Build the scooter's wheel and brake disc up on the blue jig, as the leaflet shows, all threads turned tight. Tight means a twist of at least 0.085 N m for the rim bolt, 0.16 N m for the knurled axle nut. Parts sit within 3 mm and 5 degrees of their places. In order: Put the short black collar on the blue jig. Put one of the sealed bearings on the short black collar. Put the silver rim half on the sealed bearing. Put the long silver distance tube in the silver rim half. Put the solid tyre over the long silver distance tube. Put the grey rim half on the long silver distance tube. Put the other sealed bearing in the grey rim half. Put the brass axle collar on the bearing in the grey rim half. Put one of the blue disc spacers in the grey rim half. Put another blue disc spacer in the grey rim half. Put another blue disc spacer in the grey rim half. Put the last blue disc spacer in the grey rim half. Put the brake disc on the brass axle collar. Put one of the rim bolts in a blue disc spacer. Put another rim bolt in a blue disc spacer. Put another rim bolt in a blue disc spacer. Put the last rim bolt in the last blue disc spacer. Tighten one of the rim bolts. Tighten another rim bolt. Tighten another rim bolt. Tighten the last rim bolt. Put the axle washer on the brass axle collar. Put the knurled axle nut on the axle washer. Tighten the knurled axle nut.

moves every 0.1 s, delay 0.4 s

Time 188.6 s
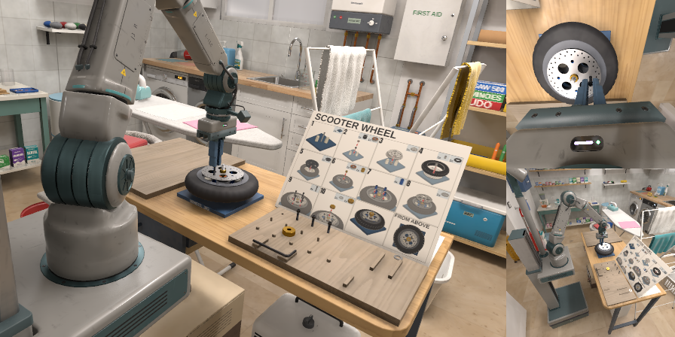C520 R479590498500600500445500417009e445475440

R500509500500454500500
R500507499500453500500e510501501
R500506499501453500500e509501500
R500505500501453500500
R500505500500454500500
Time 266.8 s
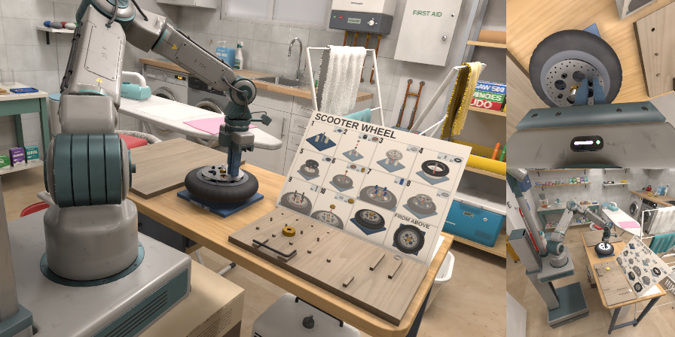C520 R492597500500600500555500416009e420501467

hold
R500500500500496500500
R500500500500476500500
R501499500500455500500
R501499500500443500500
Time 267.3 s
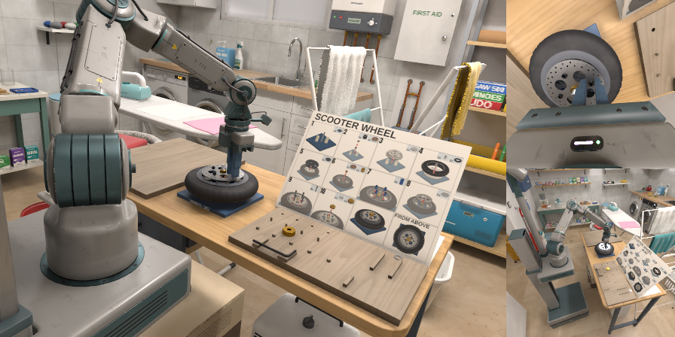C520 R492597500500600500555500416015e420500467

R500499500500440500500
R500500500500440500500
R500500499500441501500e518486489
R500500500500441501500
R500499500500440500500
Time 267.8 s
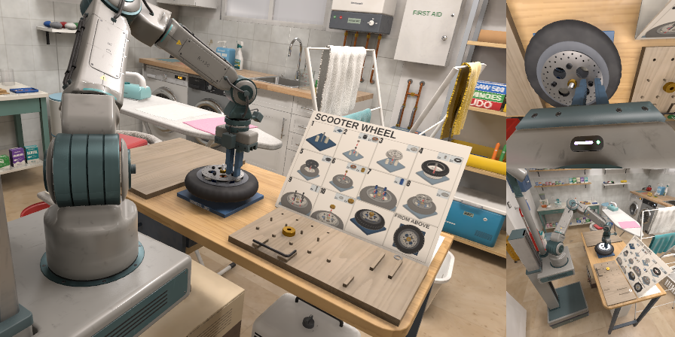C520 R492597500500600500590500456015e425495464

R500499500501440500500
R500500500500441500500
R500500500500441500500
R500500500500440501500e517493490
R500499499500440501500
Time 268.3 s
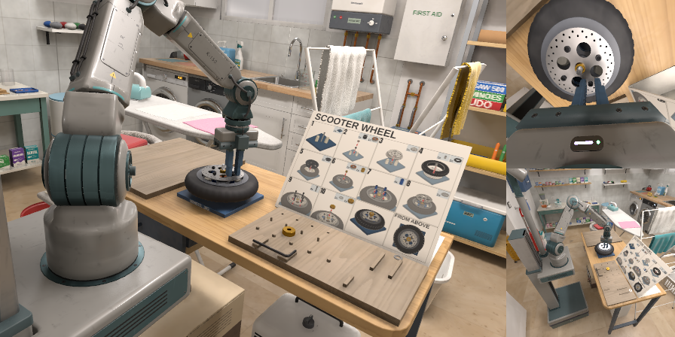C520 R492597500500600500582500557015e434488458

R500500500500441500500
R500500500500441500500
R500500500500441500500
R500499500500441501500
R500500500500440501500
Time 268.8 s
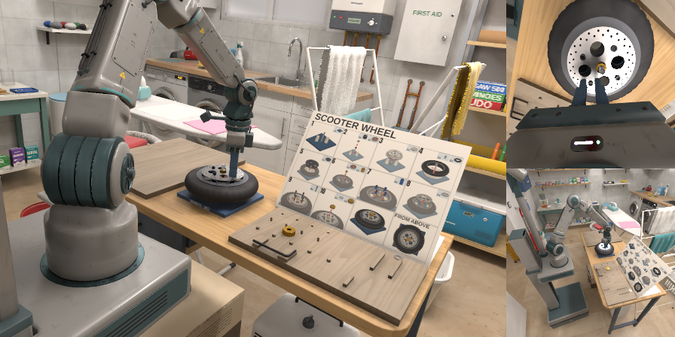C520 R492597500500600500489500599015e443483452

R501500500501440500500
R500500500501441500500e513497493
R500499499500441500500
R500500500500440500500
R500500500500440500500
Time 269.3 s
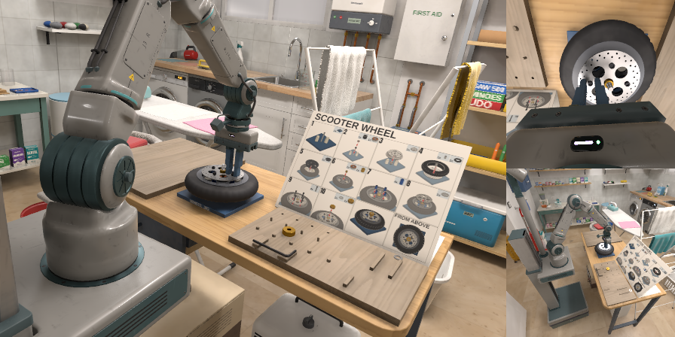C520 R492597500500600500408500539015e453481447

R500500500500441500500
R500499500500441500500
R500500500500441501500
R500500500500441501500
R500500500501440500500e513501493
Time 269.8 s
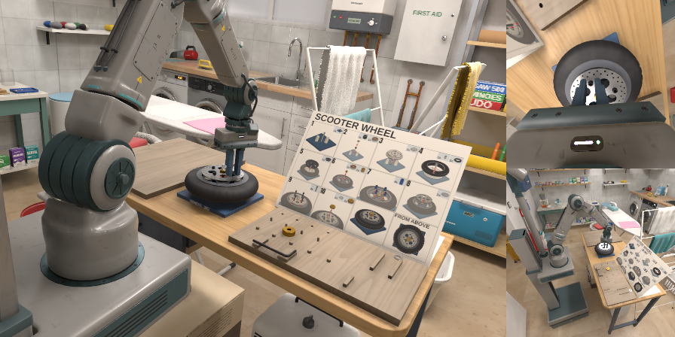C520 R492597500500600500422500438015e460479442

R500500500501440500500
R500500499500441500500
R501500500500441500500
R500500500500444501500e521504490
R500500500500464501500
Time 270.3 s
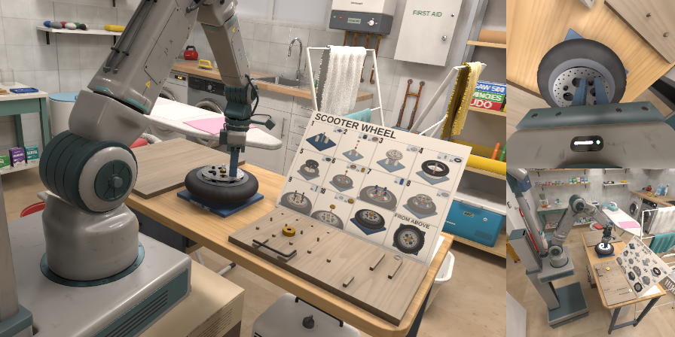C520 R492597500500600500516500401015e468480438

R500500500500486500500
hold
hold
R501499500501501500485
hold
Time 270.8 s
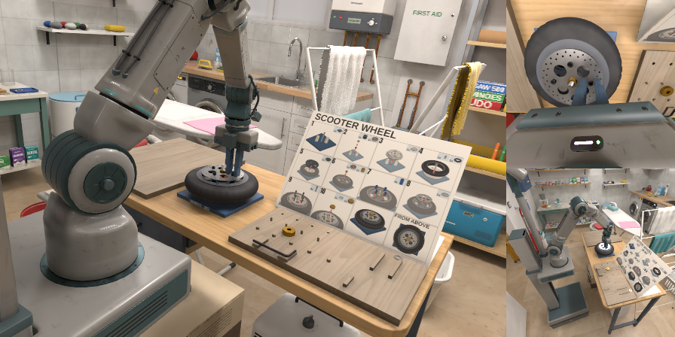C520 R492597500500600500589500455015e477481434

R500500500500500500500
hold
R500500500500504500500
R499501500500524500500
R499501500500545500500
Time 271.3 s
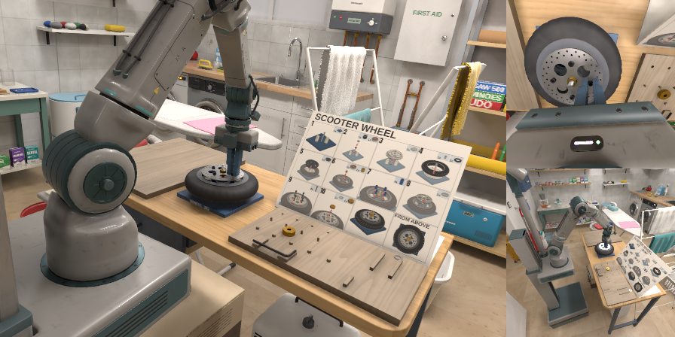C520 R492596500500600501590500456008e476481434

R499501500500557500500
R499501500500560500500
R499501500499560500500
R499501500499560500500
R499501500500560500500
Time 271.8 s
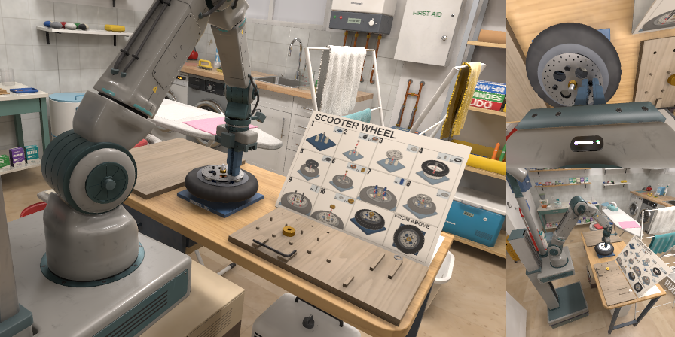C520 R492596500500600500572500430008e474480435

R499501500500560500500
R499501501500559500500
R499501501500559500500
R499501501500560500500
R499501501500560500500
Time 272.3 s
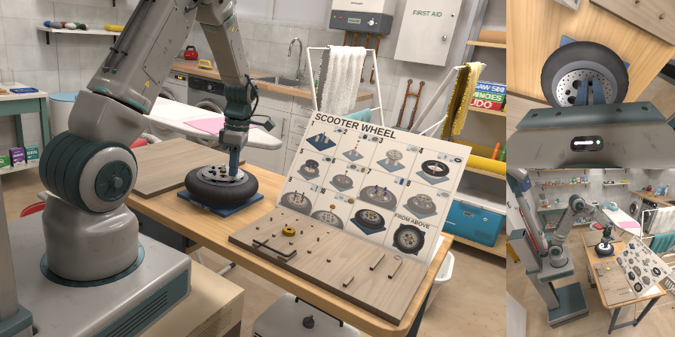C520 R492596500500600500474500404008e466479439

R499501501500560500500
R499501501500560500500
R499501501500560500500e482503511
R499501501500559500500
R499501501500559500500
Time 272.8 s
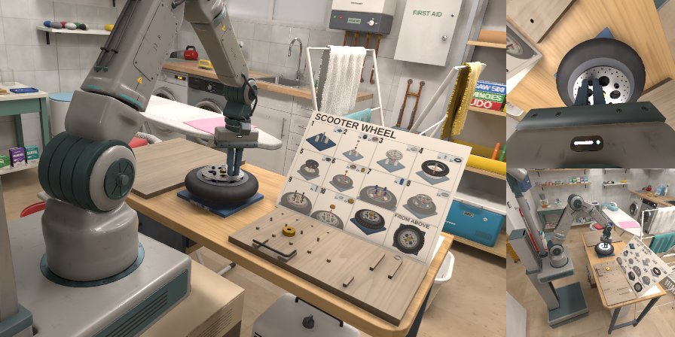C520 R492596500500600500403500476008e459479443

R499501501500560500500
R499501501500560500500
R499501501500560500500
R500501501500559500500
R500501501500559500500e481508512
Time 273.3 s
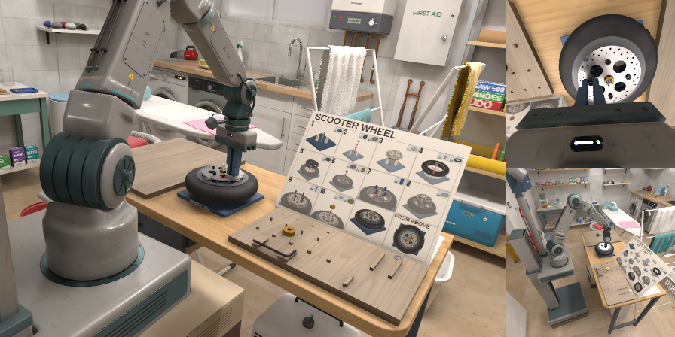C520 R492597500500600500432500573008e451481447

R500501500500559500500
R499501500500560500500
R499501500500560500500
R499501500499559500500
R499501500499559500500
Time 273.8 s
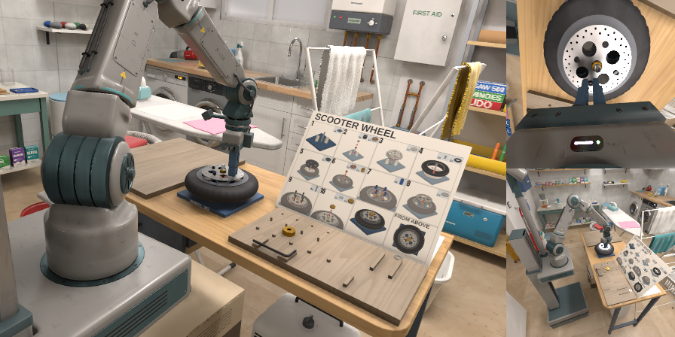C520 R492597500500600500531500595008e442483453

R499501500500560500500e479516514
R499501500500560500500
R499501500499559500500
R499501500499559500500
R500501500500556500500
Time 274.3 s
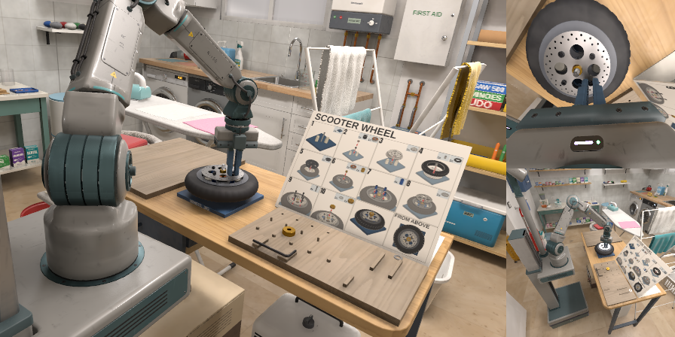C520 R492597500500600500598500519008e433488458

R499501500500536500500
R499501501500514500500
hold
hold
R499501500500499500510
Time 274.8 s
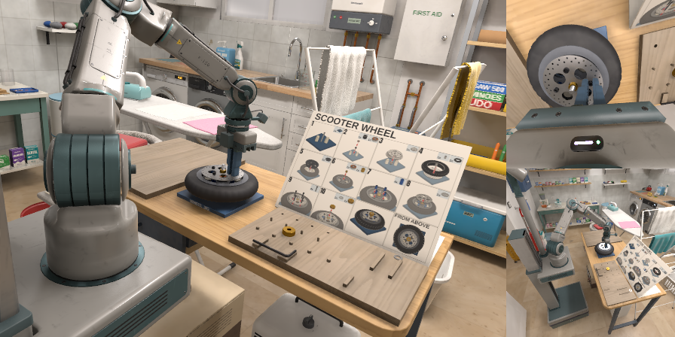C520 R492597500500600501565501424008e423497465

R499501500500499500507
R500501500500496500500
R501500500500476500500
R501499500500454500500
R500499500500443500500
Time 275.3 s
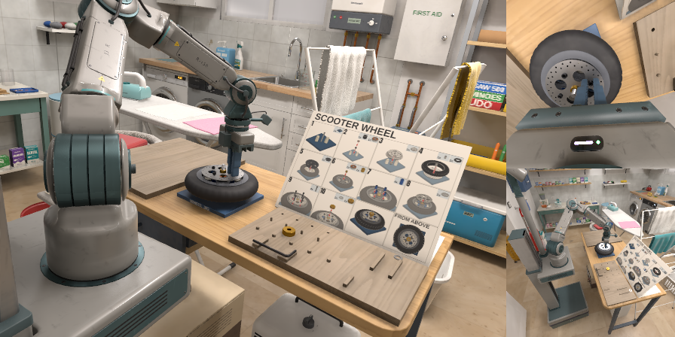C520 R492597500500600500555500416018e422498465

R500500499500441500500e517486489
R500500500500440500500
R500500500500440501500
R500499500500440501500
R501500499500441500500
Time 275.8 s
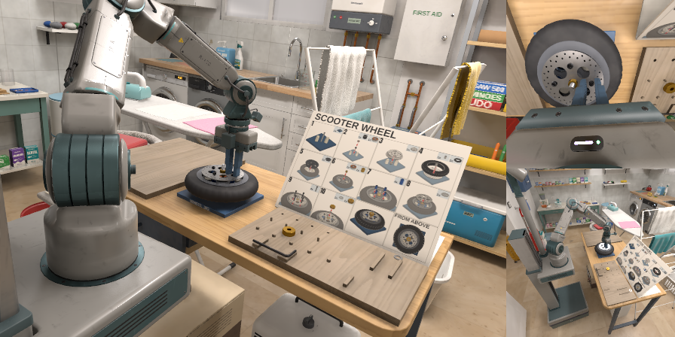C520 R491597500500600500590500456015e427493462

R500500500501441500500
R500500500501440500500
R500499500500440500500
R500499500500441500500e515494492
R500500500500441500500
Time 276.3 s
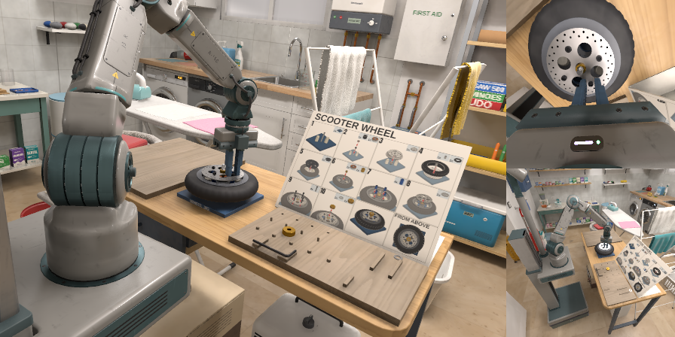C520 R492597500500600500582500558015e436486456

R500500499500440500500
R500500499500440500500
R500499500500441501500
R500500500500441501500
R501500500500441500500
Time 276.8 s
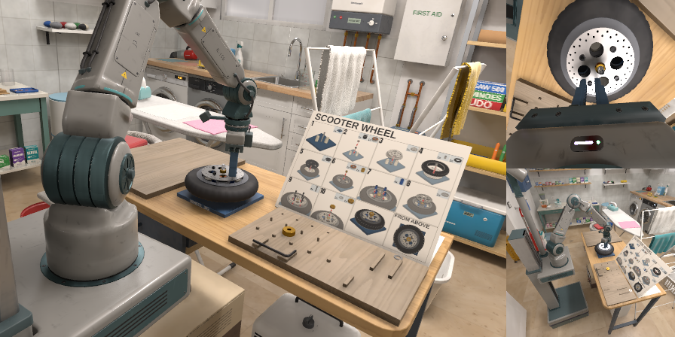C520 R492597500500600500489500599015e445482451

R500500500500440500500
R499500500500440500500
R500500500500441500500
R501500500501441500500
R500500500501441501500e513499493
